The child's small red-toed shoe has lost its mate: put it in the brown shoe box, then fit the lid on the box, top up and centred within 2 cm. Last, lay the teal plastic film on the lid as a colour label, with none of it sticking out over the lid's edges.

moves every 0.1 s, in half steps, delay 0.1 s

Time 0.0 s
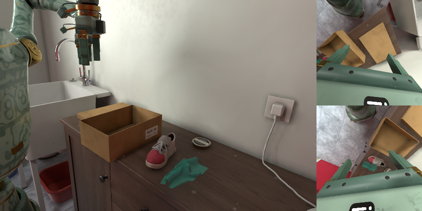C519 R446520413500600501499499600110e428474344 L413532497499600500499500600110e344465512

hold
R501502498500504500500
R505508498499508502500
R513516497500518504500
R520526496501528507500 L498498499
R525532495501534507500
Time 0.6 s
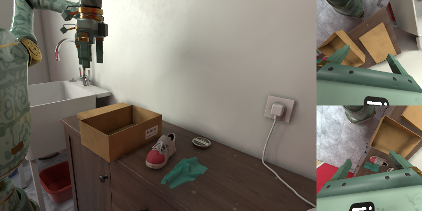C519 R449523413497600501512500599110e430476344 L413532497499600500499500600110e344465512

R527534496503536508500
R527532496503536508500
R527532496503536508500
R527534496504538506500
R527534496504538506500
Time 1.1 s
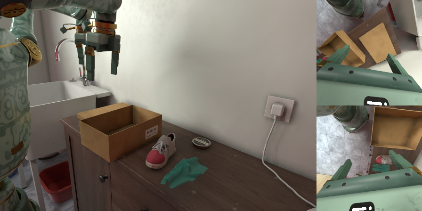C519 R457533412490599506545500589110e435484342 L413532497499600500499500600110e344465512

R527532496504536506500
R529532496506536505500
R529534496506536505500
R529534496506536505500
R528532498506536505500
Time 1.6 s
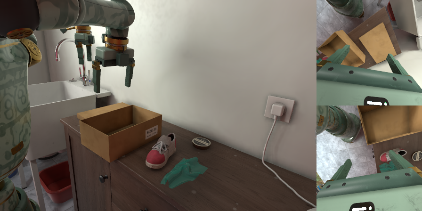C519 R464541411487598513570500571110e438490340 L413532497499600500499500600110e344465512

R528532498507536504500
R529532496507536504500
R529532496507538504500
R530532497507538504500
R530534497508536502500
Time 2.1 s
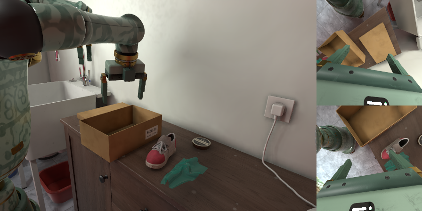C519 R472550410489596524591500542110e441499336 L413532497499600500499500600110e344465512

R530534497508536502500
R530532497508536502500
R530532497509536500500
R530532497509536500500
R531532496509536500500
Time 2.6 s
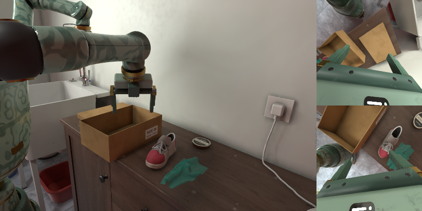C519 R481560410498594534600500506110e442509331 L413532497499600500499500600110e344465512

R533532496510536498500
R533532496508536497500
R531532496508538497500
R531532496508538497500
R533532496508536497500
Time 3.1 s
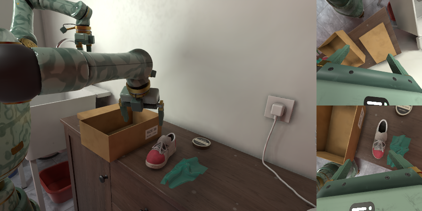C519 R490568409510591540597500475110e443515328 L413532497499600500499500600110e344465512

R535542497509534496500
R537558503507532495500
R530558508504522497500
R520546510501510498500
R509528509
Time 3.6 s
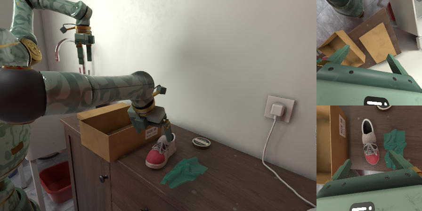C519 R499582410523589540587500450110e443525330 L413532497499600500499500600110e344465512

hold
R500500500
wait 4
R498498499
hold
hold
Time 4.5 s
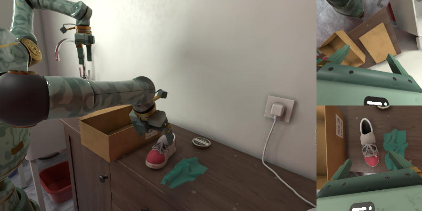C519 R499584410523588540587500450110e443526331 L413532497499600500499500600110e344465512

R501498503500500500487
R506502514502502501500
R513510527502502501493
R523536538501502498500
R528562547
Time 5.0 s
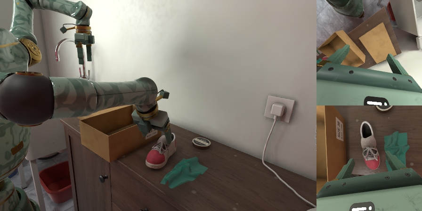C519 R503587415524588541586500449090e444528338 L413532497499600500499500600110e344465512

R524576546500502500500 L500500500
R521572538
R514556525
R510536516
R505518507
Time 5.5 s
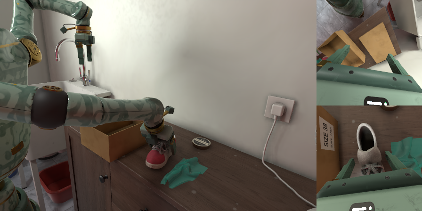C519 R507603424523588541586501449090e440538355 L413532497499600500499500600110e344465512

R501506503
hold
R498498499499500497460
R500498500501500498460
R500500500500500500460
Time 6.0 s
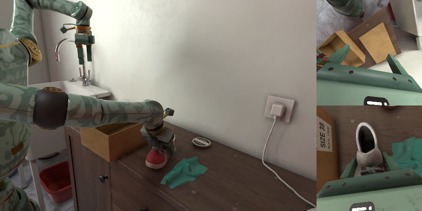C519 R508604424525588541586500448056e439540358 L413532497499600500499500600110e344465512

R497502501500500500490
R499500502500500500490
R500488500500500500490
R500472500500500500490
R501446498500500500490
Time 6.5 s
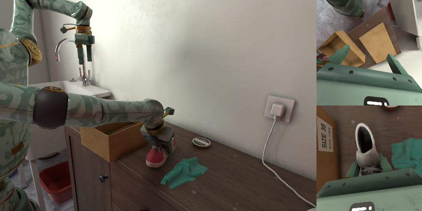C519 R508603425524588541586500448050e440539358 L413532497499600500499500600110e344465512

R500424500
R500410500
R498406499
R499408497
R500416500
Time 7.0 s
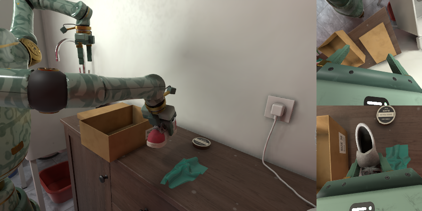C519 R508582425524588541586500449049e443528353 L413532497499600500499500600110e344465512

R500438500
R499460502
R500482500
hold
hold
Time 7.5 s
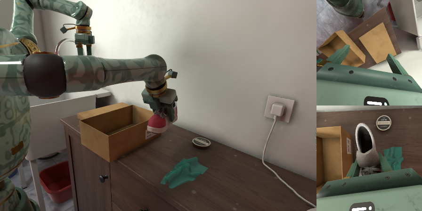C519 R508570425524588541586500449049e443520352 L413532497499600500499500600110e344465512

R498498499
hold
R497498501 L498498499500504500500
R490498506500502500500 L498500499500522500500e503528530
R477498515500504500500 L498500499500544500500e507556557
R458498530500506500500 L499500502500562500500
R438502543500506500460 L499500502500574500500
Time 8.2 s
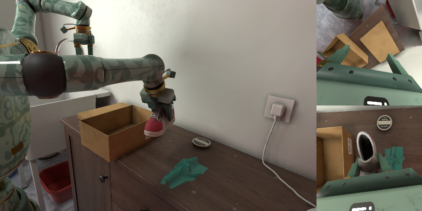C519 R505570427525588540585500447040e443519350 L413532497499600500521500598110e345473520

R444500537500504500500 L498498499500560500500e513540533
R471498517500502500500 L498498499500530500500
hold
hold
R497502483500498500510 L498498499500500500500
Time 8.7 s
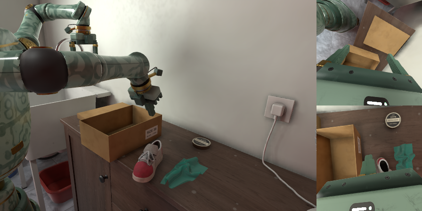C519 R496570433526588539583500445000e443517350 L413532497499600500554500584110e347479525

R491506464500494500533
R488512434500488500500
R485518410500484500526 L501500498
R480520396499484502500
R479522394499482502521
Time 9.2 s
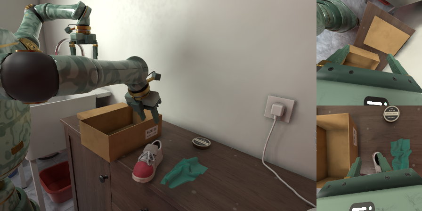C519 R494572420524588541587499451059e444518336 L413532497499600500554500584110e347479525

R480526396499482502500
R482532406499484502500
R489536436499490502500
R495534466
R497522487
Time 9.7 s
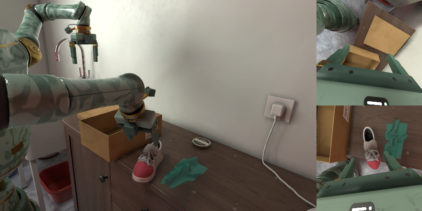C519 R489581395517588544593500463080e439523312 L413532497499600500554500584110e347479525

R499506497500500500503
L498498499
hold
hold
hold
R504510509
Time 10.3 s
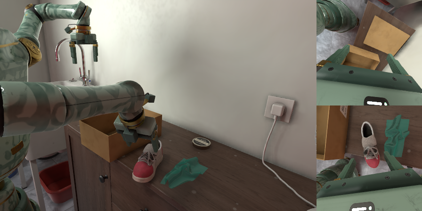C519 R489583394517588544593500463083e439524312 L413532497499600500554500584110e347479525

R509526518500502500500
R515552532
R520570541500502500500
R517578542
R515572537
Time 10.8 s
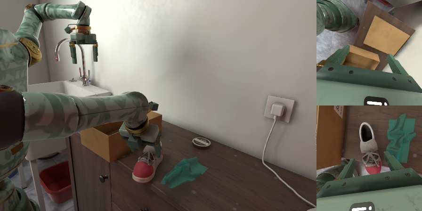C519 R493595402517588544593501462083e441533323 L413532497499600500554500584110e347479525

R511554528
R506536519
R503518508
hold
hold
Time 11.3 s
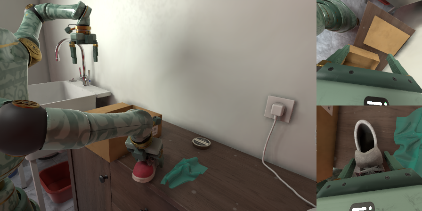C519 R495606407517588544593500462083e441539330 L413532497499600500554500584110e347479525

R500498500498500499460
R500498500498500499460
R500500500500500500460
R498500499500500500460
R498498499500500500490
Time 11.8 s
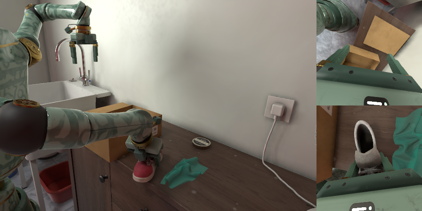C519 R495606407518588543593500462054e441538330 L413532497499600500554500584110e347479525

R499488502500500500490
R503472504500500500490
R505444507500500500490
R504422511500500500490
R504408513
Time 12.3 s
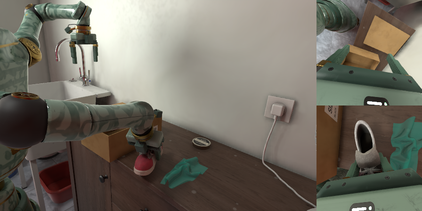C519 R496598408518589543593500462051e442535330 L413532497499600500554500584110e347479525

R504406513
R504408513
R505416512
R504436509
R503460508
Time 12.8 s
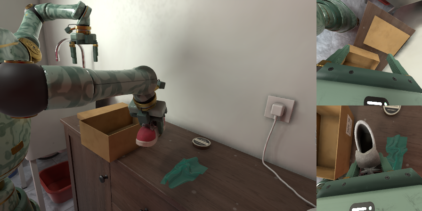C519 R497574412518589543593500462051e443522331 L413532497499600500554500584110e347479525

R501482503
R500494500
hold
hold
R491498509500502500500 L501504503500504500500
R481498520500506500500 L505512507500510500500
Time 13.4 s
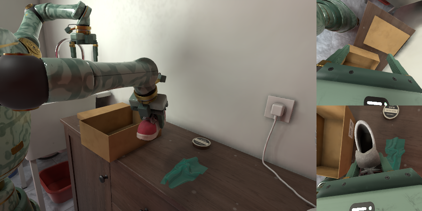C519 R497571412518589543593500462051e443519332 L413532497499600500554500584110e347479525

R468498538500508500500 L508522515500520500500
R454498555501512498500 L512530521500528500500
R443498570501514498500 L514534525500532500500
R435498577500516500500 L517536524501534498500
R431498580502516501500 L517538524501536498500
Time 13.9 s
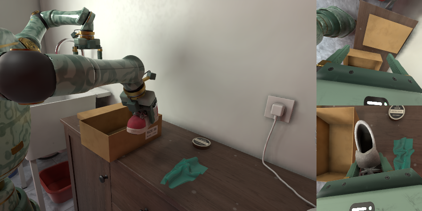C519 R488571424522588541589500454051e444517337 L416539501499600500569501572110e350487530

R432498578502516501500 L517538524500534500500
R434498579500518500500 L516536526500534500500
R434498579501518498500 L516536526501534498500e513546515
R435508577501516498500 L516538526503534499500
R439524568500514500500 L517536524503534499500
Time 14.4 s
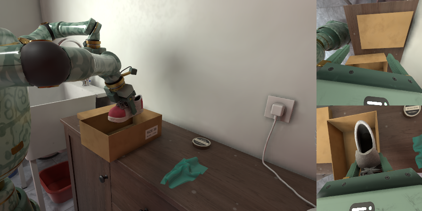C519 R470571445528588538580500440051e442514354 L421549508500600499589501546110e355500536

R460556545500510500500 L517536524501534498500
R480584521 L517536524500534500500
R493598505502502501500 L517536524500534500500
R498596499 L518536522501536498500
R496582498 L517536524501534498500
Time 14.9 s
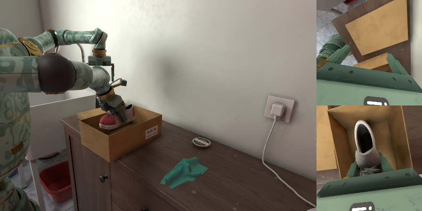C519 R461589456531588535575500434051e439524367 L426559515499600500599501515110e358507538

R496564498 L516536526500534500500
R498544499 L516536526500534500500
R501528498501500498537 L517538524501534498500
R499514497 L515538523501534498500
R499502497 L515536523501536498500
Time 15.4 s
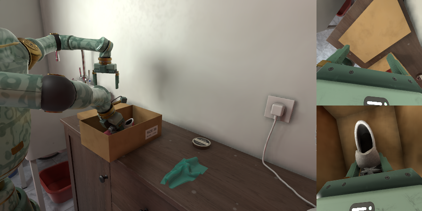C519 R461605456531588536575500434062e437534368 L431570522500600500598500482110e361512539

R496492496 L517536524501536498500
R493480492 L519536525500534500500
R487460485 L516536526502534501500
R482444478 L517538524503534499500
R474430471 L517542524501534498500
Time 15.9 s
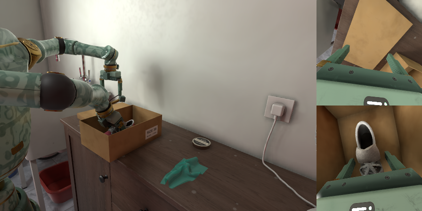C519 R459599454532588536575500434088e440529364 L436581529499600500586500448110e366517539

R471420468499500502500 L520548528501532498500
R473424469 L521562529501524498500
R477436475 L521572524500516500500
R484456483 L516560517500508500500
R490472488 L508540511
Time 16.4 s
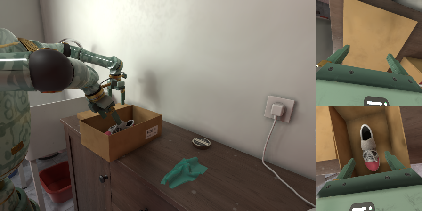C519 R452581446531588536575500434088e442516356 L442597536499600499572500430110e372525539

R495486493 L503518504
R496494498
hold
L500498500
R498500499500500500497 L500500500
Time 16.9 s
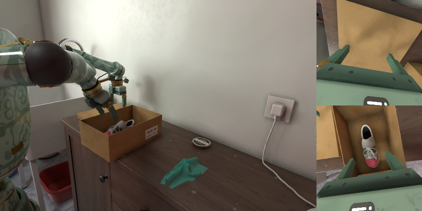C519 R452578445531588536575500434088e442515356 L443601537500600499572500430110e373526539

R492500498499500502500 L501508498501500498500
R481498497499498506493 L504518497
R463498497499496511500 L502522496
R446500496498496517487 L500522496
R428498496497494523500 L496512489
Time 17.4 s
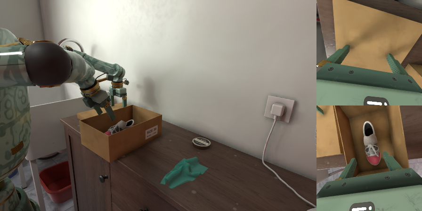C519 R446578445525590536576504435066e442515355 L443605537500600500572500430110e374528538

R415498496496492527487 L489510477500500500500
R407498494496492530500 L478508455500498500500
R403498492496494531488 L469508437500496500500
R403496492497494532500 L462508423
R402498496497494532488 L462508420497496501500
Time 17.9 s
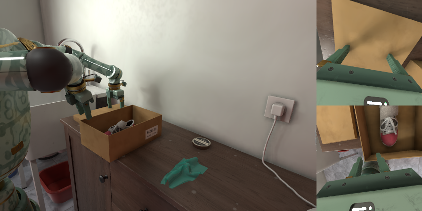C519 R422578443499594533577522440040e442520356 L439605527501600501573500432110e371525539

R403504498497496532500 L461510422497496501500
R404512504496496531493 L464510428497496501500
R410528511496498530500 L471508445
R414540520497498528496 L481506466497498501500
R425548525497500523500 L489498481
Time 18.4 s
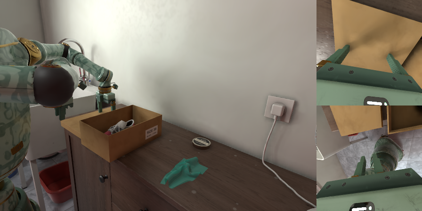C519 R397582444472591530570541441017e440532362 L431605510501600501575500434110e370523539

R436552526497500519500 L496484494
R446546522499500515500 L514468512501500498500
R457536519498500513497 L535460529504500497500
R473524513500500509500 L560474550504500496500
R485516508 L575494564504500496500
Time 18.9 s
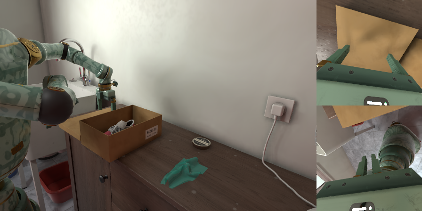C519 R383593450458586528563550440014e435543369 L434599512501600502575500434110e370523539

R494508504 L577502565505500494500
R497502501 L568502556507500495500
L547500539506500496500e530516493
R498498499 L528500525504500497500e518506496
L513498513
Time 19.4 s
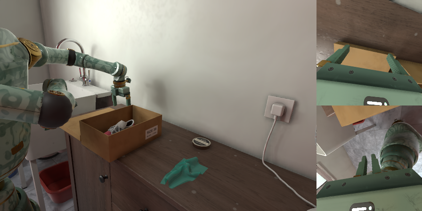C519 R381595451457586528562551440014e434545370 L451599527505600506575500434110e379530537

hold
hold
hold
hold
R500504500 L500510500
R500510500499500502500 L500522500
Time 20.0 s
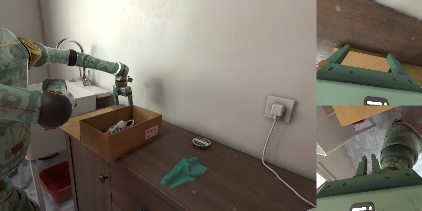C519 R381595451457586528562551440014e434545370 L453599528506600507575500434110e380531537

R499520502 L500540500
R501528503 L497552496501498498500
R502536505 L487546485
R501542507 L476528472
R502540505 L467512463
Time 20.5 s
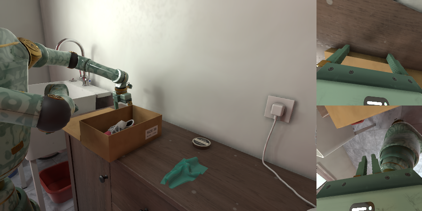C519 R381602452456585528561551440014e432548370 L452609527506600507576500435110e380534536

R502532505500502500500 L460504455
R504520504 L459500453
R503512504 L462500456
L471498468
L481498479
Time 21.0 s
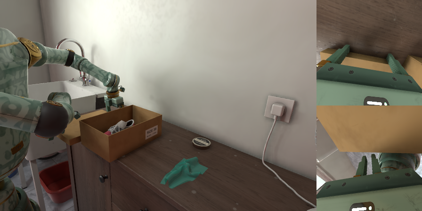C519 R382609453456585528561551440014e430552371 L443611516507599507576500435110e376531538

L490500488
hold
hold
hold
R504498502 L496500498
R503498504 L495500497
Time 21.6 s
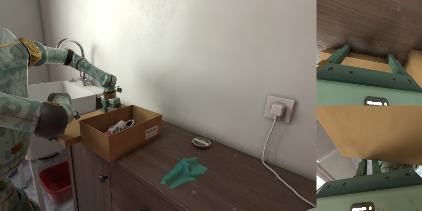C519 R382609453456585528561551440014e430552371 L440611513507600507576500435110e375530538

R504498504 L496500496
R504498504
R506498505 L497500492499502502500
hold
R506494505 L495496493
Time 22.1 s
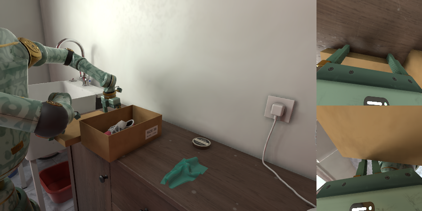C519 R382609454455585528561551439014e430552371 L440611513507600507576500435110e375530538

R504484504 L495486493
R506464505 L495466493
R506440505 L495442493
R506420505 L495420493
R506402505 L495404493
